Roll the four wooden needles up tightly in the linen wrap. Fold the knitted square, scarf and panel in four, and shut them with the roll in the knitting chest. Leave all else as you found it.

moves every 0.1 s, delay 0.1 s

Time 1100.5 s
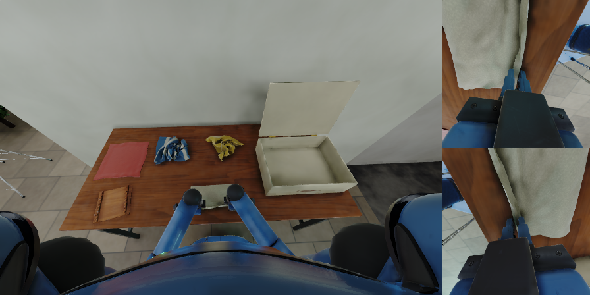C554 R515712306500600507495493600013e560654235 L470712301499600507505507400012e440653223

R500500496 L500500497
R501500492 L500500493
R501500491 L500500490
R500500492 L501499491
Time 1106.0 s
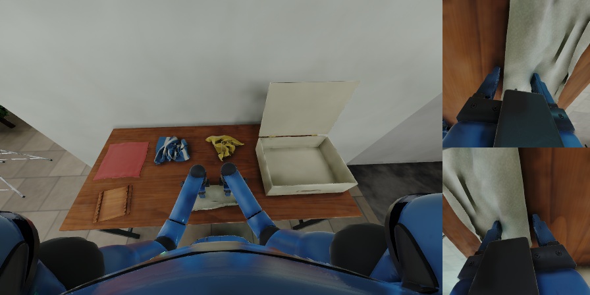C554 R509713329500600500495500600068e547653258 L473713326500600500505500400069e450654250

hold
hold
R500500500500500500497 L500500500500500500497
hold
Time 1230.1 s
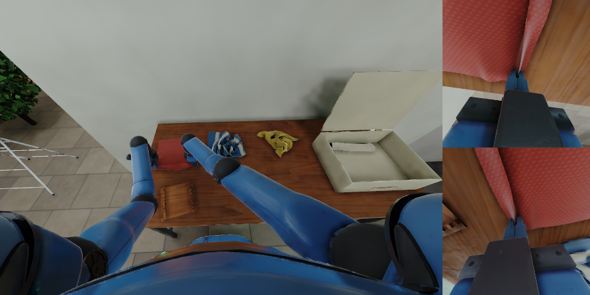C554 R460700363500600500495500600005e506611305 L400700358500600500505500400004e429641284

R502492500501500500500 L501493500501500500500
R502483499503500500500 L501485501503500500500
R502476499504500500500 L502476501504500500500
R503470499506500500500 L503469500506500500500
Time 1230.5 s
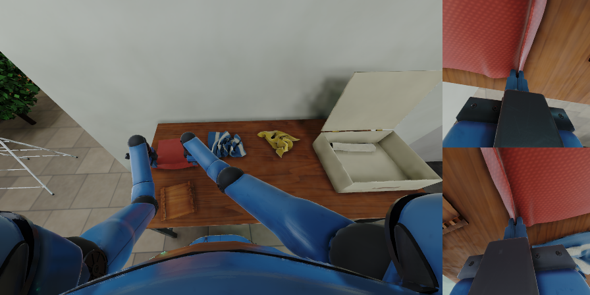C554 R461695362500600503495497600005e510619300 L401695358500600503505503400004e430642282

R504467499507501500500 L504467501507500500500
R505466500508501500500 L504468502508500500500
R506467502509500500500 L505468503509500500500
R507467502510500500500 L506468503510500500500
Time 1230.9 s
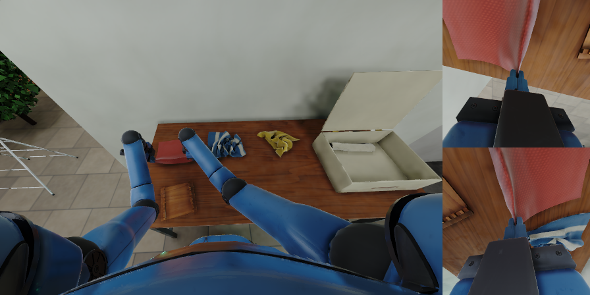C554 R463679363499599516496484599005e514629292 L403679359499599516505516401004e431644278

R507467501510500500500 L507468503511500501500
R509467500510500500500 L510468501510500501500
R512468500510500500500 L512468501510500500500
R515470499510500500500 L515470500510500500500
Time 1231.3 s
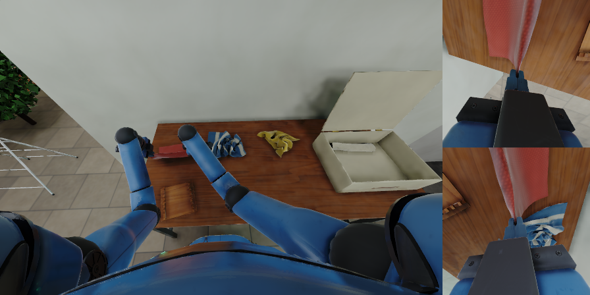C554 R467664363498595531496469595005e517634288 L407664360498595531505531405004e433646275

R518472498510500500500 L518472499510500500500
R520473498510500500500 L520473499510500500500
R521474498510500500500 L521475498509500500500
R520476497509500500500 L519477498508500500500
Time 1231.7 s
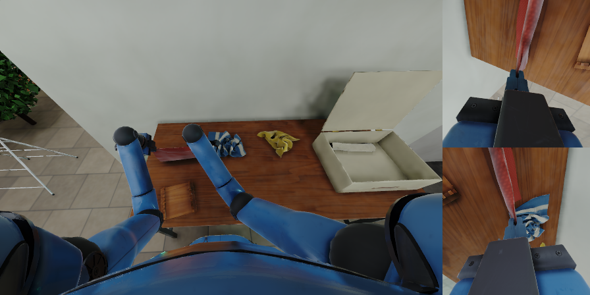C554 R475652362498589545496455589005e522639283 L415653359498590544505544410004e436648272

R517479497507500500500 L517479498508500500500
R513484499506500500500 L513484498506500500500
R509489499504500500500 L509489499504500500500
R505494500 L505494500
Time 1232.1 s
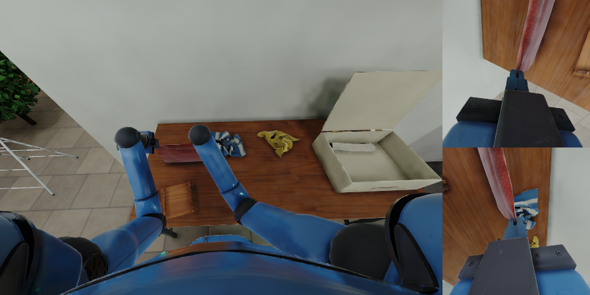C554 R481645361497585552496448585005e524641281 L421646358498586551505551414004e438648271

R502498500501501500500
L499499500501500500500
hold
L500500500
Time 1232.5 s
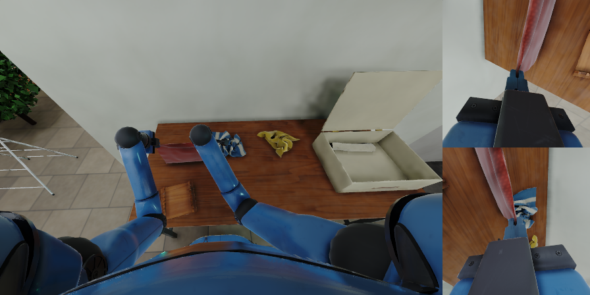C554 R482644361498585553496447585005e524641280 L421645358498585553504553415004e438648270

hold
hold
hold
hold
hold
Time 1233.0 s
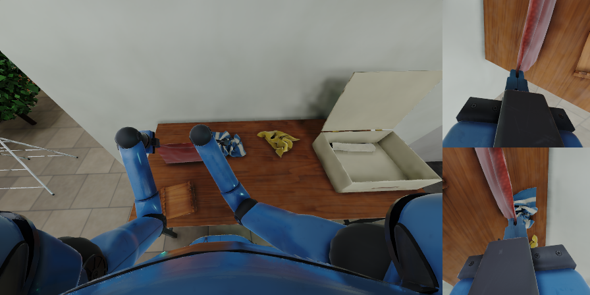C554 R482644361498585553496447585005e524641280 L422645359498585553504553415004e438648270

R500497500 L500497500
R500491500e500492500 L500491500e500492499
R500483500e501483499 L500482500e500483499
R500476500e500478500 L500476499e500478500
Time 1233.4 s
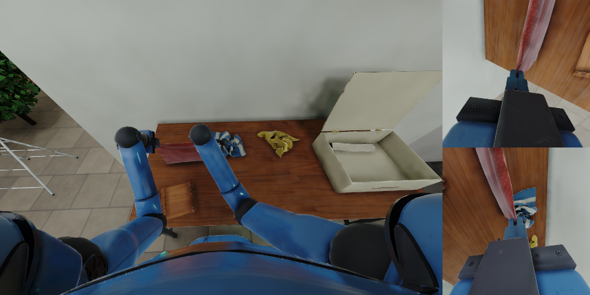C554 R482644361498585553496447585005e524640280 L422644358498585553504553415004e438647270

R500474499e499478502 L500474499e499478502
R500476499e500479501 L500476500e500479501
R500478500e500480500 L500478500e500479500
R500482500e501481499 L500482500e501481498
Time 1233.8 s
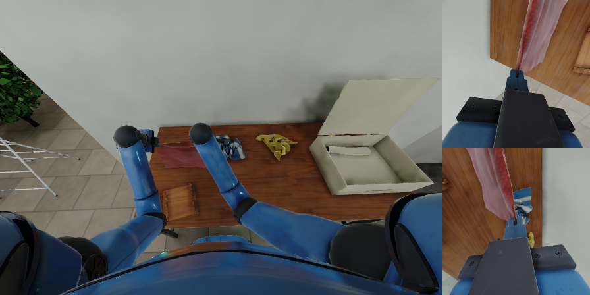C554 R482643361498585553496447585005e524641281 L421643359498585553504553415004e438648272

R500488500e503484497 L500488500e501484495
hold
hold
hold
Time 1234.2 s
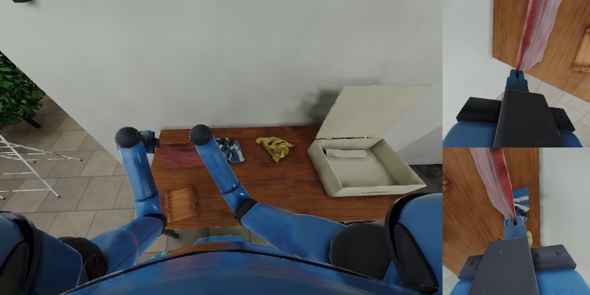C554 R482645361498585553496447585005e524641280 L421645359498585553504553415004e438648270

hold
hold
hold
hold
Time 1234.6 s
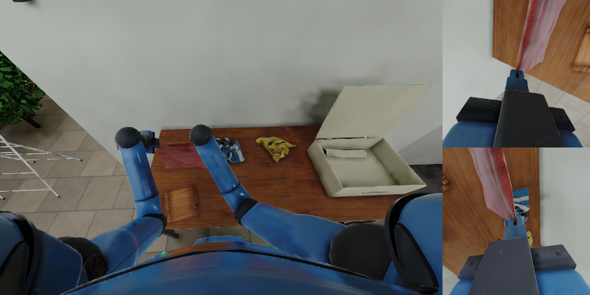C554 R482644361498585553496447585005e524641280 L421645358498585553504553415004e438648270

hold
hold
hold
hold
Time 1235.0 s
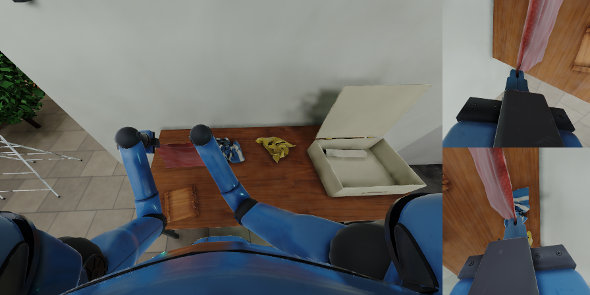C554 R482644361498585553496447585005e524641280 L421645359498585553504553415004e438648270

hold
hold
hold
hold
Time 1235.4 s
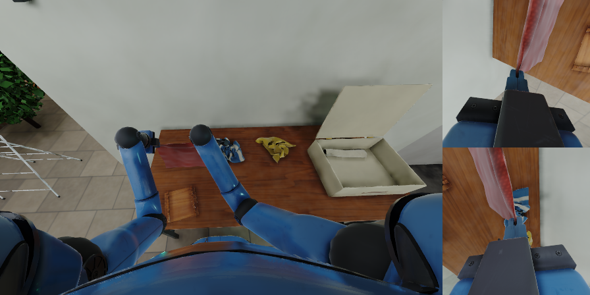C554 R482644361498585553496447585005e524641280 L421645359498585553504553415004e438648270

hold
hold
B500496500
B500488500
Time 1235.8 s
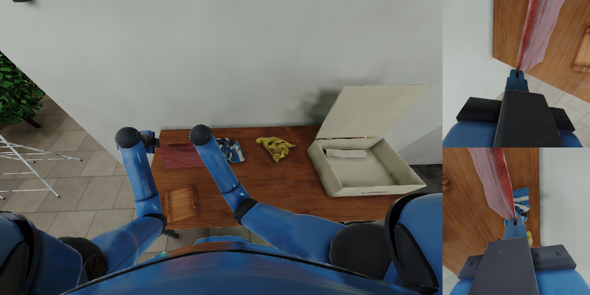C554 R482644361498585553496447585005e525641280 L421645359498585553504553415004e439648270

B500479500
L505498500501500501500 B500471500
B500463500
B500456501
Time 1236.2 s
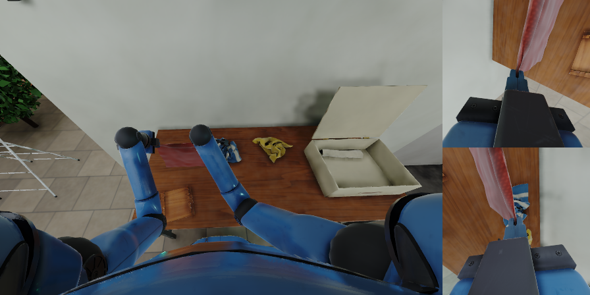C554 R482644361498585553496447585005e528641280 L422645359498585553504553415004e442648270

B499450501
R501500500 B499445501
B500441500
B500438500
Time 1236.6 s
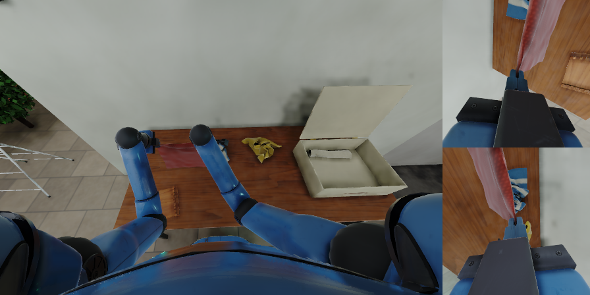C554 R482644361498585553496447585005e528641281 L422645359498585553504553415004e442648270

B499436501
B499436501
B500437501
L499500499 B500440500
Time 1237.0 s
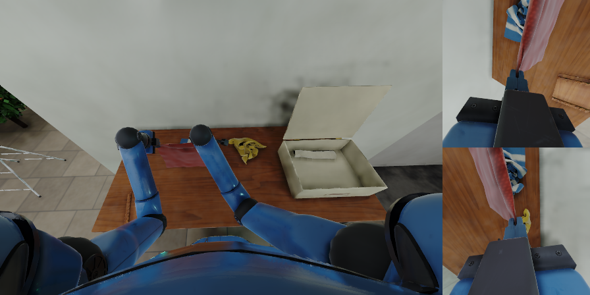C554 R482644361498585553496447585005e527641280 L421645358497585553504553415004e441648270

B500444500
B500449501
B500454501
B499461500
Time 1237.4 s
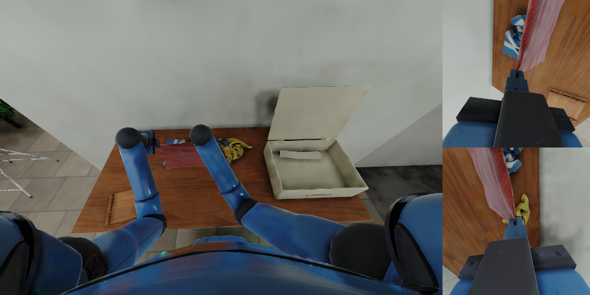C554 R482644361498585553496447585005e526641280 L421645358497585553504553415004e440649270

B499469500
B500477500
B500485500
hold
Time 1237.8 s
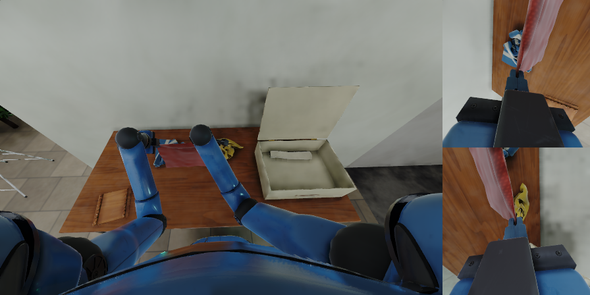C554 R481644361497585553496447585005e524641280 L421645359497585553504553415004e438649270

hold
hold
hold
hold
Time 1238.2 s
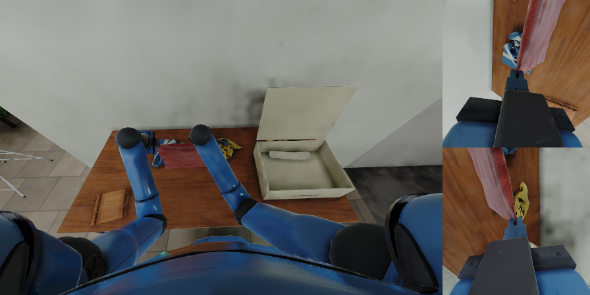C554 R482645361498585553496447585005e525641280 L422645358498585553504553415004e439649270

hold
hold
hold
hold
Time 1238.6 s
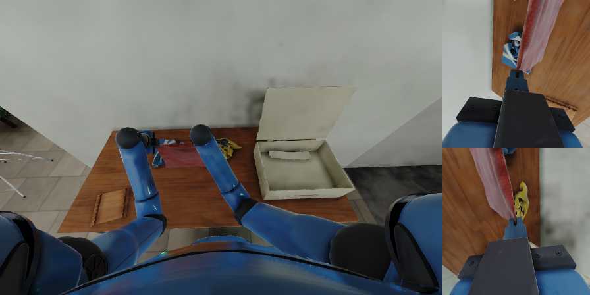C554 R482644361498585553496447585005e524641280 L421645358497585553504553415004e438649270

hold
hold
hold
hold
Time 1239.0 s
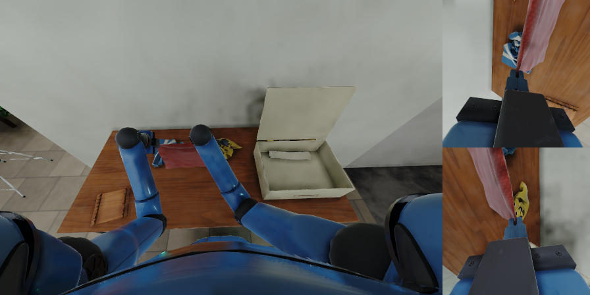C554 R482644361498585553496447585005e525641280 L422645358497585553504553415004e439649270

hold
hold
R503500500 L503500500
R507500501 L507500501
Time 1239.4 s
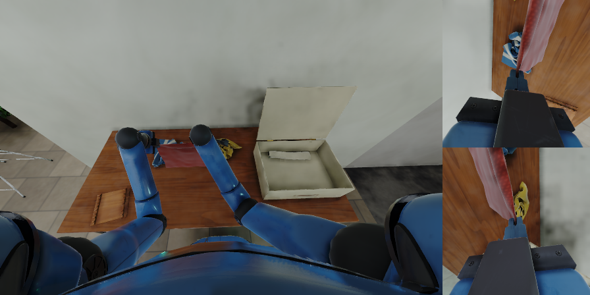C554 R482644361498585553496447585005e524641280 L421645358497585553504553415004e438649270

R512501502 L512500502
R515501502 L516501503
R518501503 L518501503
R520501503 L519501503
